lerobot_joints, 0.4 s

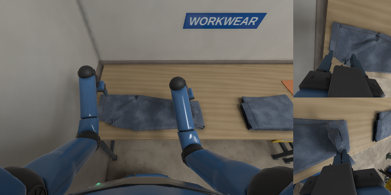R joints -9 17 97 -30 -109 -4, 547 -251 989, 10 -47 -88, 0 -88 47, 8. L joints 8 26 89 1 -105 -8, 608 288 993, 17 0 -99, 0 -100 0, 57. Torso joints 760. Base. Head 0 55. Camera 103 2 1675, 57 0 -82, 0 -100 0
{"right_j1.pos": -8.7, "right_j2.pos": 17.4, "right_j3.pos": 96.8, "right_j4.pos": -30.4, "right_j5.pos": -109.2, "right_j6.pos": -4.2, "right_grip.pos": 9, "left_j1.pos": 8.2, "left_j2.pos": 25.7, "left_j3.pos": 89.2, "left_j4.pos": 1.4, "left_j5.pos": -105.1, "left_j6.pos": -7.7, "left_grip.pos": 60, "t1.pos": 759.9, "forward.pos": 0.0, "left.pos": 0.0, "turn_left.pos": 0.0, "pan.pos": 0.0, "tilt.pos": 54.9}

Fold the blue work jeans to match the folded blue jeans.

{"right_j1.pos": -9.0, "right_j2.pos": 17.4, "right_j3.pos": 96.8, "right_j4.pos": -30.7, "right_j5.pos": -109.4, "right_j6.pos": -4.1, "right_grip.pos": 7, "left_j1.pos": 8.4, "left_j2.pos": 25.7, "left_j3.pos": 89.1, "left_j4.pos": 1.5, "left_j5.pos": -105.0, "left_j6.pos": -7.8, "left_grip.pos": 60, "t1.pos": 760.0, "forward.pos": 0.0, "left.pos": 0.4, "turn_left.pos": 0.0, "pan.pos": 0.1, "tilt.pos": 54.9}
